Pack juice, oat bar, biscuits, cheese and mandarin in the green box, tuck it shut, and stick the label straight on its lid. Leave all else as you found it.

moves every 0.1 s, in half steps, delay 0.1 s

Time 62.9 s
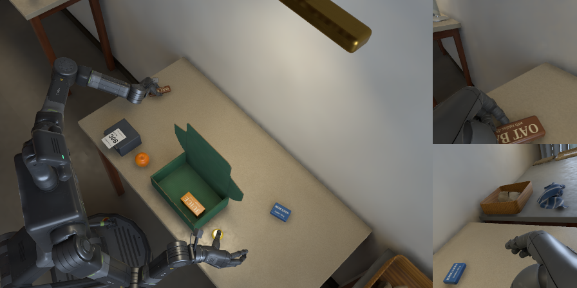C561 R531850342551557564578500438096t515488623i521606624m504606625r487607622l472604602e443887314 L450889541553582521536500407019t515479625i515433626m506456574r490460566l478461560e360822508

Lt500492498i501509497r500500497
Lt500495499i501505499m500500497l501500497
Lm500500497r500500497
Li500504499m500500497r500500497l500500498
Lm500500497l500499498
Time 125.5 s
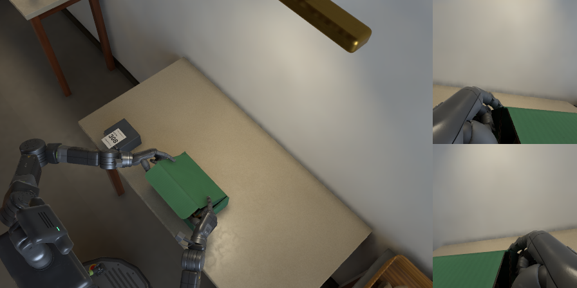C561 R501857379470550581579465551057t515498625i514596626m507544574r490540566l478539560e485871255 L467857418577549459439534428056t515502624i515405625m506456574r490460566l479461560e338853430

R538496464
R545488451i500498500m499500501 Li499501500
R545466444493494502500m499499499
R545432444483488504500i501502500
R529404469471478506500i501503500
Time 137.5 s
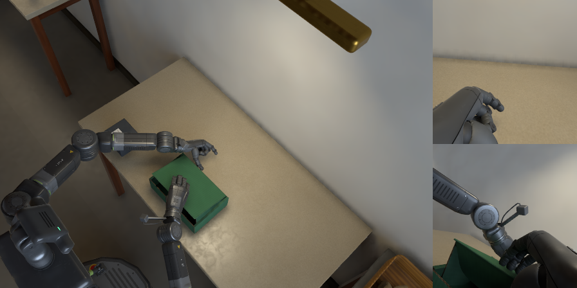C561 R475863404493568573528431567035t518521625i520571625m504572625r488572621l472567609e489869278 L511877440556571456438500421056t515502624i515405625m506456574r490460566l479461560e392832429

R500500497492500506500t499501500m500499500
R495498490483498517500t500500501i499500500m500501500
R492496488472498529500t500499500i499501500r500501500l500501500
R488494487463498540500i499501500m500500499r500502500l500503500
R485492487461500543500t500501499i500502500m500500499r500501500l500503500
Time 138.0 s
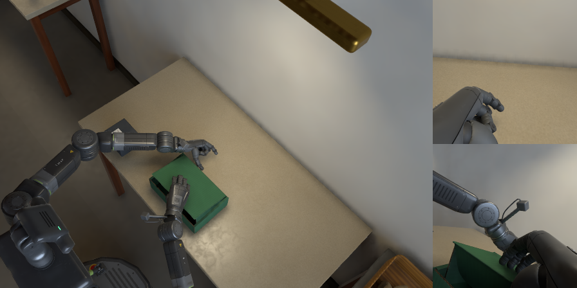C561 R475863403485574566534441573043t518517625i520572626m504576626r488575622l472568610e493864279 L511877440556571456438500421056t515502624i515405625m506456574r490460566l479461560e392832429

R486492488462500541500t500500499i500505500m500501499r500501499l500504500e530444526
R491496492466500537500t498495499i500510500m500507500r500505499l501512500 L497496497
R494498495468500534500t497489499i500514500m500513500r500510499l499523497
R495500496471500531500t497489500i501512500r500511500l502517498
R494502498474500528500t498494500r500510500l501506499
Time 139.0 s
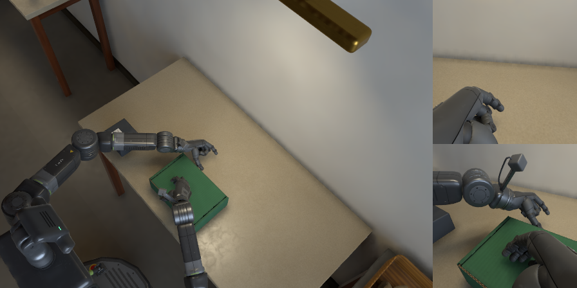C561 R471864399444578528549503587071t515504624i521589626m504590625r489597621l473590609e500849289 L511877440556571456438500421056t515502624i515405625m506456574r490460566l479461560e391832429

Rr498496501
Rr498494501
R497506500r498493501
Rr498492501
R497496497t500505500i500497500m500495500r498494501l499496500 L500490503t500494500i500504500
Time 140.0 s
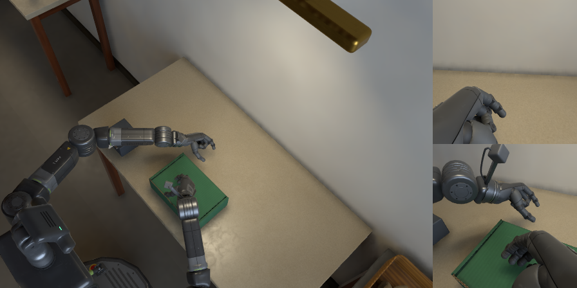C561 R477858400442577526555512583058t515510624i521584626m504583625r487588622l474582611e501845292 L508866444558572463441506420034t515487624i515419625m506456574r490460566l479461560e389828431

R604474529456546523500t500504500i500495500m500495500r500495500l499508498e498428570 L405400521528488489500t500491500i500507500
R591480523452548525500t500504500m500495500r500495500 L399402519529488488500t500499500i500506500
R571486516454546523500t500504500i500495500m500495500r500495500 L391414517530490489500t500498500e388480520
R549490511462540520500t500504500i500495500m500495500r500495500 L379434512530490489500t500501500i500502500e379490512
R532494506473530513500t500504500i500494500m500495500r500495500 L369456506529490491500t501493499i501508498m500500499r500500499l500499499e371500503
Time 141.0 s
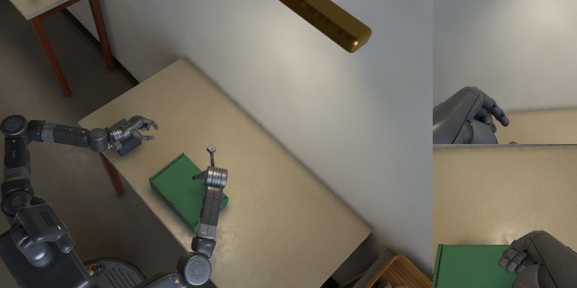C561 R501852407434573521574558534031t515522624i521568626m504567625r488572622l473590609e497825313 L451842451574567509461553424015t515475624i515433625m506457574r490460566l478460560e330822437

Rt500504500i500493500m500495500r500494500 L370554483517494496500i500499500
Rt500504500i500493500m500495500r500494500 L368558482517494496500
Rt499504500i500493500m500495500r500494500 L369556480517494496500l501501500
Rt499504500i500493500m500495500r500494500 L372554480515494495500
Rt500504500i500493500m500495500r500494500 L372554480515494495500
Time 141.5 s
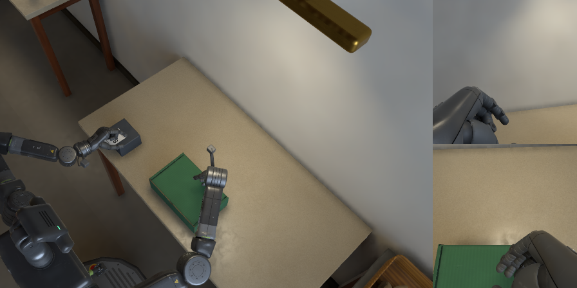C561 R501852407435573521574557534016t515527624i521558626m504559625r488563622l473590609e497825313 L418855447576561522469565431017t515476625i515431625m506456575r490460566l479461560e302818422

Rt500504500i500493499m500495500r500494500 L369556480516494493500
Rt500504500m500495500r500494500 L381556485518494494500
Rt500504500m500495500r500494499 L408556497515494495500
Rt500505500r500494499 L446552511511494496500
Rt500505500 L490542523507496498500
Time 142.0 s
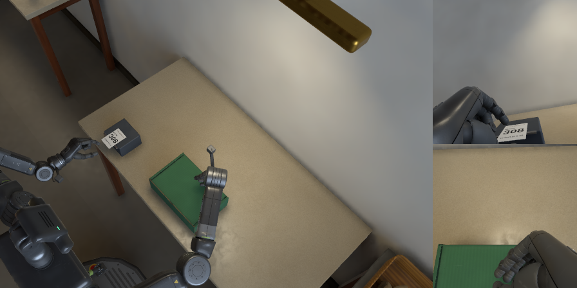C561 R501852407435573521575557534002t515533625i521550625m504552626r488554622l472590609e497825313 L391867445578552534476575439017t515476625i515431625m506456575r490460566l479461560e292808412

Rt500505500r500498500 L519528524
Rt500505500 L520514517
Rt500505500 L509502505502500501500
hold
Rt501511496i499494498m500497499
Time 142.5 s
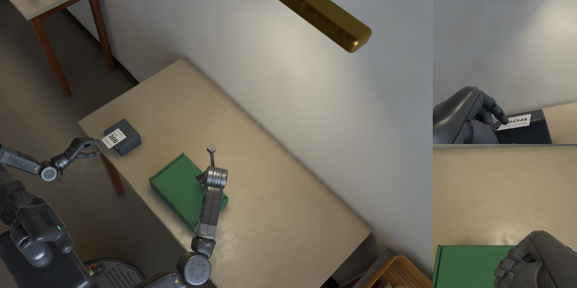C561 R502852407435573521574557534000t515540625i521551625m504550625r488551621l472590609e497825313 L393873449578551536477577440017t515476625i515431625m506456575r490460566l479461560e296813416

Rt502521490i499488495m500494497l500499500
Rt502518492i499489495m500495497 L498498499
Rt501507497i499494498m500499499
R500500500t501500500i499498499m501501500l500499500
hold
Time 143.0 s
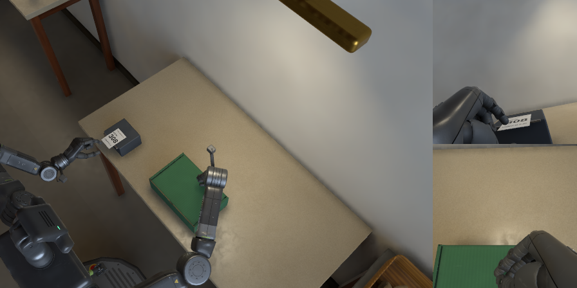C561 R502852407435573521574557534000t514543623i522551626m504549625r488551621l472589609e497825313 L393873449578551536477577440017t515476625i515431625m506456575r490460566l479461560e296813416

L500498497
Rt500502499l500499500
hold
Lt500496500i500502500
L507498504t500493500i500505500
Rl500499500 L516498509i500505500
L522498514t500494500i500506500
L524496515t500494500i500506500
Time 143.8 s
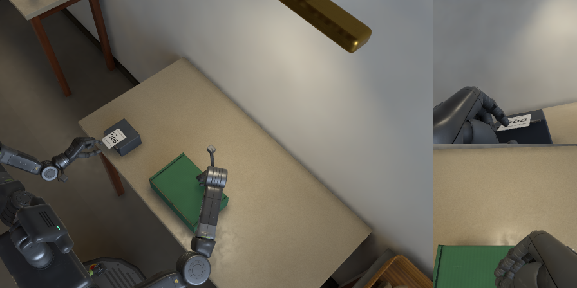C561 R501852407435573521575557534000t515541624i522551625m504550625r488551621l472587609e497825314 L394873450578551536477577440010t515470625i515435626m506456575r490460566l479461560e296814417

L523496517500498500500t500494500i500506500
L521496515t500494500i501506500
Rl500499500 L515498510t500494500i501506500
L506496505t500494500i501506500
Lt500495499
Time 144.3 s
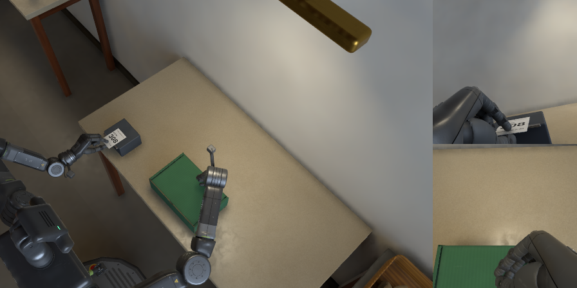C561 R502852407435573521575557534000t515541624i522551625m504550625r488551621l472586609e497825314 L399873455578551537477577440000t515462625i516443626m506456575r490460566l479461560e299817419

Lt501491497i501506498m500500499r500500499
Lt501487495i502511495m500500497r500500497l500500498
Lt501484494i502515493l501500497
Lm500500497r500500497
Lt500487495i502514494m500500497r500500497l501499497
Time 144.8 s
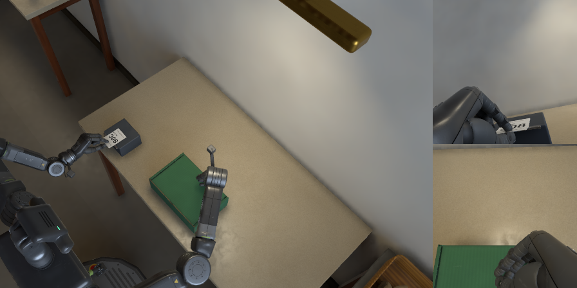C561 R502852407435573521575557534000t515541624i522551625m504550625r488551621l472585609e497825314 L400872455578551537478577440000t516458624i516445626m506456572r490460564l479461558e299816419

Lm500500497r500500497
Lm500500497r500500497l500500498
Lt501488496m500500497r500500497l500500498
L497496497t501489496m500500497l500500498
L491484492m500500497r500499497l500499498
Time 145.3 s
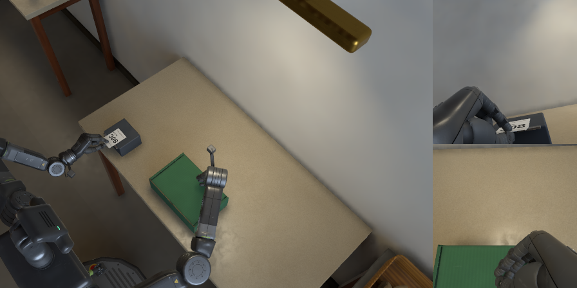C561 R502852407435573521575557534000t515541624i522551625m504550625r488551621l472585609e497825314 L400872455578551537478577441000t515458624i516446625m506456568r490460560l479461554e299817419

L485470484
L480452475i503514495m500500497l500499498
L497444463t501493498i502509497r499499499e474476472
L543452450t500497499i501505498m500499498l500499499
L589468437499500502500m500499500r499498500l500499500
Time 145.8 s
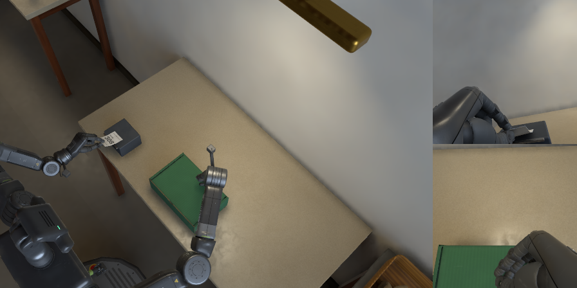C561 R501852407435573521575557534000t515541624i522551625m504550625r488551621l472585609e497825314 L397865451577552537477577440000t515457624i518447625m507456564r490459557l479459551e294811415

L615480430m500500501l500500501
L622482428497500503500r500499501
L625482425
L626482424499500502500e641580566
L625482425e659574555
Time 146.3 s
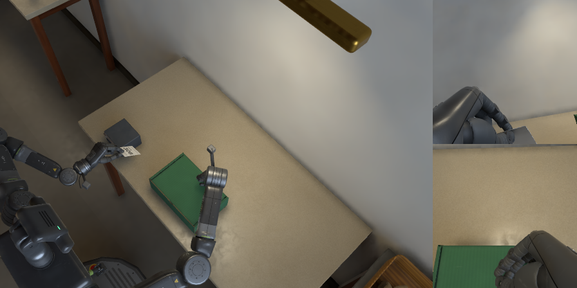C561 R502853407435573521575557534000t515541624i522551625m504550625r488551621l472585609e497825314 L423859435577553536476575439000t515458624i517447625m507456564r490458558l478459552e311826428

L624484427500500503500e667564538
Rt501503499i499497499 L625484425499500504500e674560518
L625482423e676550501
L623482424499498502500e671538486
L623482424497498500500e665530471
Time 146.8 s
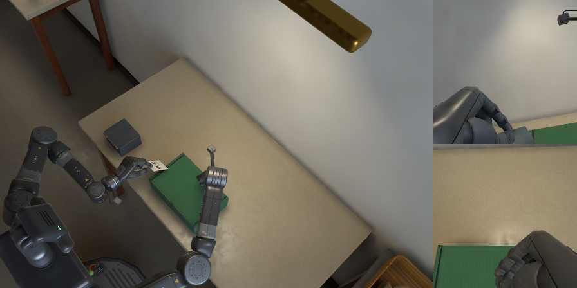C561 R502852407435573521575557534000t515541624i521551625m504550625r488551621l472585609e497825314 L454856418575555536475574438000t515458624i517447625m507456564r490458558l478459552e352842436

L618482427t501495498i501506498m500500501e649520459
L608484432499500502500e629512455
L587486445t501494498i501507498e599506459
L560490461t500492498i501509497m500499499r500500499e566502470
Ri500498499 L527494481t500493498i501508497m500499498l500499499
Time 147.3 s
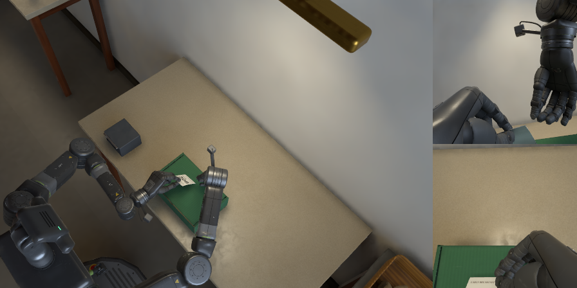C561 R502853407435573521574557534000t515541624i521551625m504550625r488551621l472585609e497825314 L481852401574557536475573437000t515458624i517447625m507456565r490458558l478459552e386846427

Lt501496498i501505498
Rt500502499 Lm500501500l501500500
L497498500m500501501r500500501
Lt500495499
L500510500511502499500
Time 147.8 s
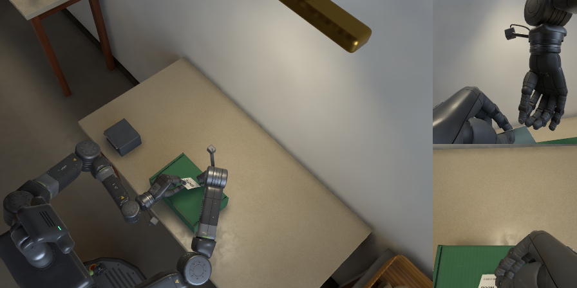C561 R502852407435573521574557534000t515541623i521551625m504550625r488551621l472585609e497825313 L485852399574557536475573437000t515459624i517447625m507456564r490458557l478459552e390846425

L501526498525504498500
L500534497524506500500
L497532497513506503500
L496528499502502507500
Rt501503500 L495526496495500509500e498504499
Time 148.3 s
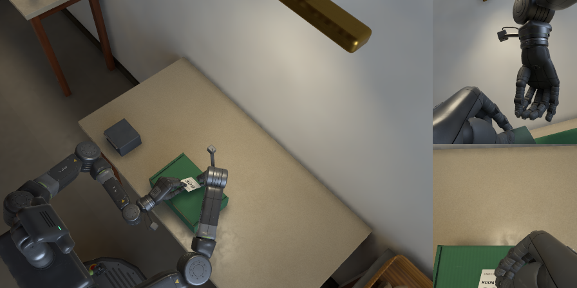C561 R502853407434573521574557534000t515541623i521551625m505550625r488551621l472585609e497825313 L485857399575552540473581447000t515458624i517447625m507456564r490458558l479459552e389848425

L495522493493500508500e501502498
Ri500497499 L495520493492500506500
L494522495492500506500
L494522495492500509500
L495514496493500508500
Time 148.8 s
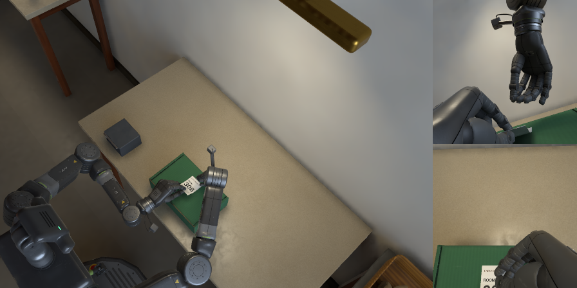C561 R502853407434573521574557534000t515542624i522551625m504550625r488551621l472585609e497825313 L484864398572559538468576444000t515458624i517447625m507456564r490458558l479459552e388850424

hold
L498500499
hold
hold
L498490499500502500500
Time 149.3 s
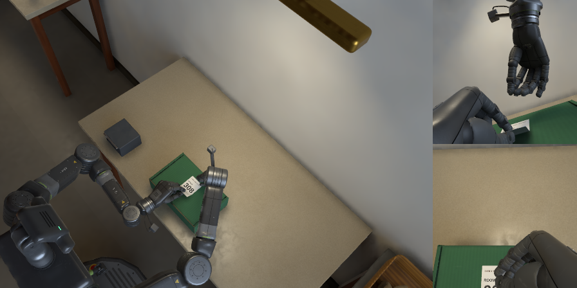C561 R502852407434573521574557534000t515542624i522551625m504550625r488551621l472585609e497825313 L484866398570562536465573441000t515458624i517447625m507456564r490458558l479459552e388851424

L497484500500506500500
L497492500500506500500
L497506500500506500500
L497510500
hold
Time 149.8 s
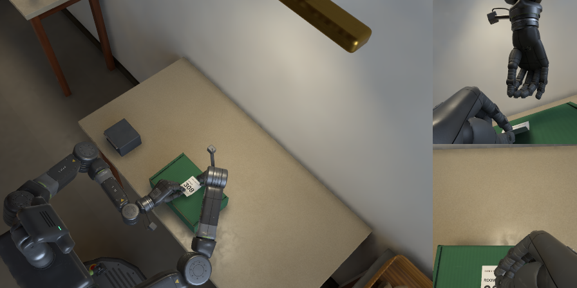C561 R502852407434573521574557534000t515542624i522551625m504550625r488551621l472585609e497825313 L484866398571562533463573443000t515459624i517447625m507456564r490458558l479459552e387850425

hold
hold
hold
hold
L497496500
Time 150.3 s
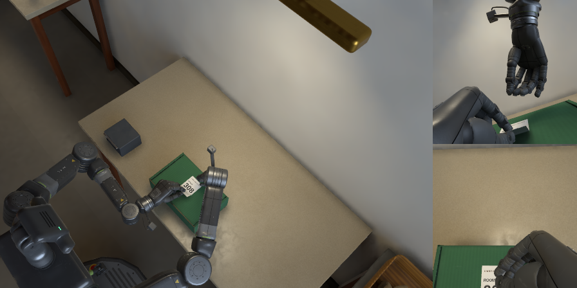C561 R502852407435573521574557534000t515542624i522551625m504550625r488551621l472585609e497825313 L484867398571562533462573443000t515459624i517447625m507456564r490458558l479459552e386850425

hold
hold
hold
L497490500501504498500
Rt500502499 L497484500501506498500t501494498m500500501l500500501e494484510
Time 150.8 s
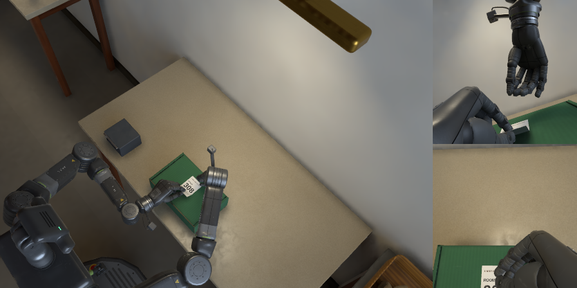C561 R502852407434573521574557534000t515542624i522551625m504550625r488551621l472585609e497825313 L484866398571562533462573443000t516459624i517447625m507456564r490458558l479459552e386850425

L496492502500506500500t500495498
L496506502500506500500t500494498i500506498
Lt500492497i501507497m500500499r500500499l500500499
L497504500500502500500t500491497i501509497m500499498r500499498
Lt501489496i502510496
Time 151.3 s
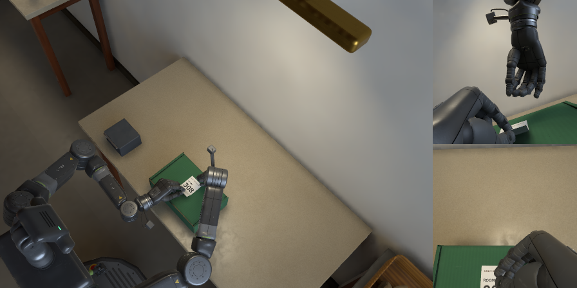C561 R502853407434573521574557534000t515541624i522551625m504550625r488551621l472585609e497825313 L484866398573562530460573445000t516458624i517447625m507456565r490458558l478459552e384848427

Lt501488496i502511496l500499499
Lt500492497i501507497m500500499
R487504502500494500500 Lt500496499i500504499
R465516510502480504500 Lm500501501r500501501l501501501
R444530516505468507500
